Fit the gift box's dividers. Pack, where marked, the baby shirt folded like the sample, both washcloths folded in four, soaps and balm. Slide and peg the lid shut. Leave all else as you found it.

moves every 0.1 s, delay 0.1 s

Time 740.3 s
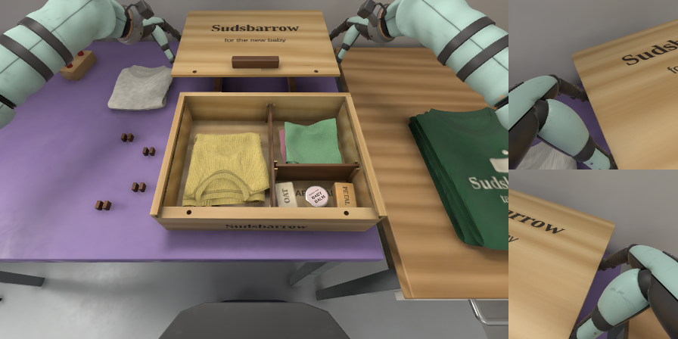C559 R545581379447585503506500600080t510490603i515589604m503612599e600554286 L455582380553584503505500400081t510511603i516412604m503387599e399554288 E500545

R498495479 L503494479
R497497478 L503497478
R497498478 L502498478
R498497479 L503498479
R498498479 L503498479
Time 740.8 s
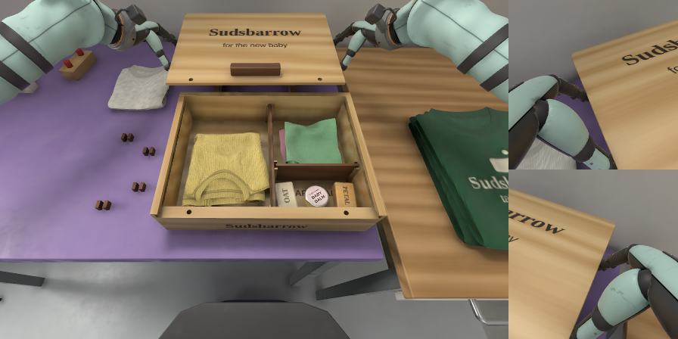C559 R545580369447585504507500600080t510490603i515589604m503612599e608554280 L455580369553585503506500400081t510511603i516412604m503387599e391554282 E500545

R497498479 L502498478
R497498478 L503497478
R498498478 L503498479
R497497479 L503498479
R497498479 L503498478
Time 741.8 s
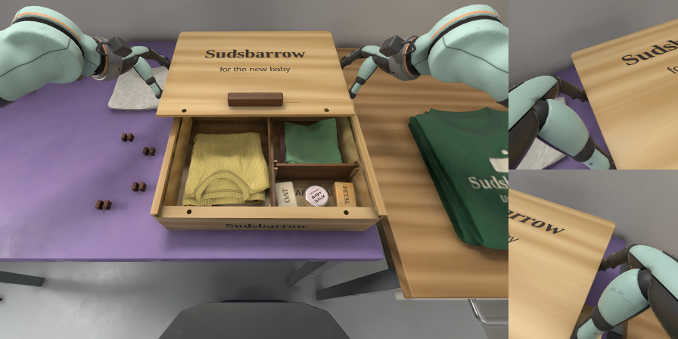C559 R545580347447585504507500600080t509490603i515589604m503612599e620550268 L455580348553584503506500400081t509511603i515411604m503387599e379550270 E500545

R497498479 L502499478
R497498478 L503498479
R497498478 L503498479
R497498479 L503498478
R498499479 L503498478
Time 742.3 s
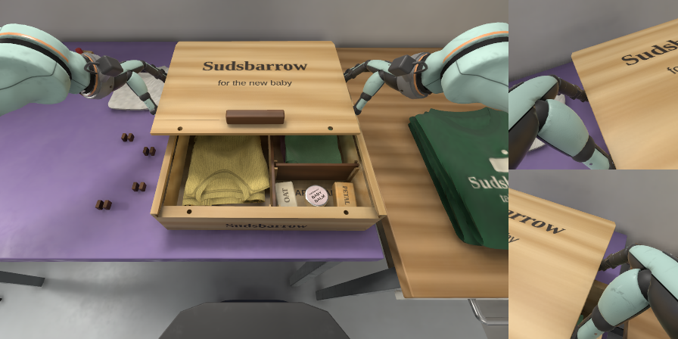C559 R545580336447585504507500600080t509490603i515589604m503612599e624548262 L455580337553584503506500400081t509511603i515411604m503387599e375548264 E500545

R497499479 L503498479
R497498479 L503498479
R497498478 L503499478
R497499478 L503498479
R497499480 L503498480
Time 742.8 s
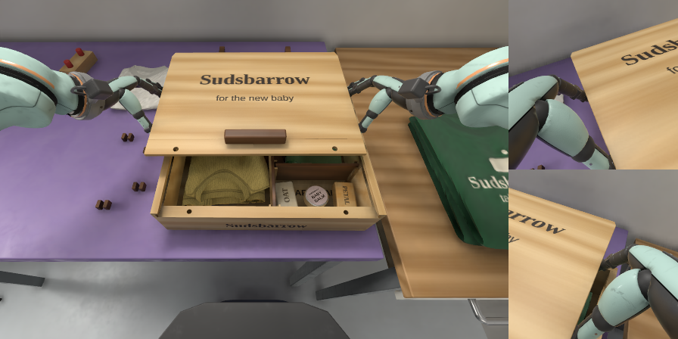C559 R545580325447585503507500600080t509490603i515589604m503612599e627544255 L455580326553584503506500400081t509511603i515411604m503387599e371544257 E500545

R497498483 L503499482
R497498486 L503499486
R498498490 L503499490
R498499494 L503498494
hold
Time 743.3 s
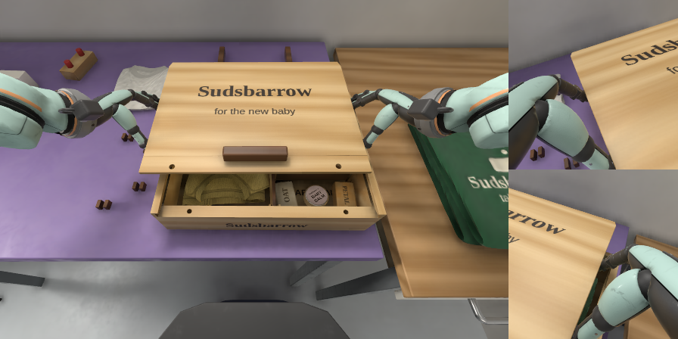C559 R545580319447585503506500600080t508490603i514590604m503612599e628542252 L455581319554584503506500400081t509511603i515411604m503387599e370542254 E500545

hold
hold
hold
B498500500
B490499500
B479499500
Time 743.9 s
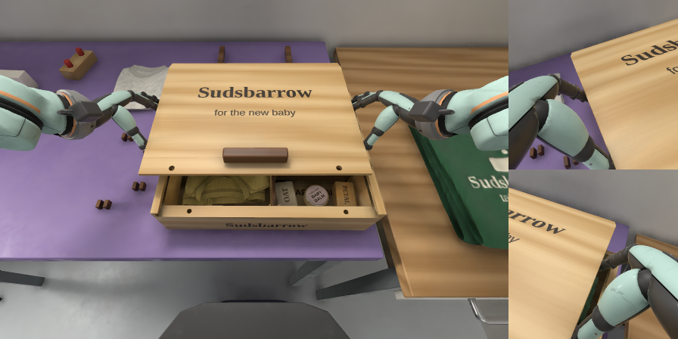C559 R545580318447585503506501600080t508490603i514590604m503612599e628541251 L455581319554584503505500400081t509511603i515411604m503387599e370542253 E500545

L503496494 B468498500
B459497501
B450497501
B444497501
B439496501
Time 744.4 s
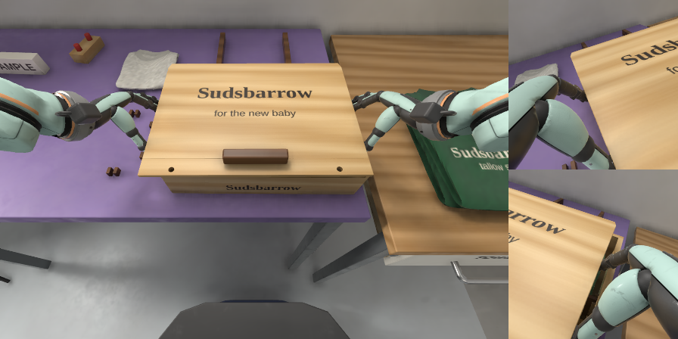C559 R544580318447585503506500600080t508490603i514590604m503612599e629541251 L455580318554584503505500400081t509511603i515411604m503387599e370541253 E500545

B436496501
B435496500
B436496500
B438496501
B443496501
